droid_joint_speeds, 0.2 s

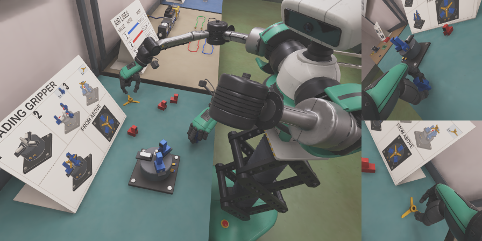R joints 84 47 -82 82 -107 50 -165, 637 -198 62, 1 1 -100, 92 39 1, 14, tips 15 25 124, 16 66 125, 6 43 74, -10 40 66, -22 39 59. L joints 114 9 -118 124 76 -94 159, 340 26 35, 1 0 -100, -72 -70 -1, 20, tips 15 -28 124, 23 -64 125, 7 -64 125, -10 -40 61, -21 -40 55. Torso joints 252. Base. Camera 461 548 634, -7 -71 -70, -99 0 10

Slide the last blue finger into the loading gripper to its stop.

[0.03, 0.01, -0.10, 0.00, 0.03, -0.07, 0.01, 0.85, 0.000, -0.007, 0.002, 0.000, 0.011, 0.003, 0.000, 0.000, 0.000, 0.000, 0.000, 0.006, 0.000, 0.000, 0.000, 0.14, 0.32, -0.01, 0.19, -0.38, 0.21, -0.75, 0.94, -0.002, -0.005, 0.000, 0.000, 0.000, 0.000, 0.000, 0.000, 0.000, 0.001, 0.000, -0.013, 0.000, 0.000, 0.000, 0.014, 0.000, 0.000, 0.00]
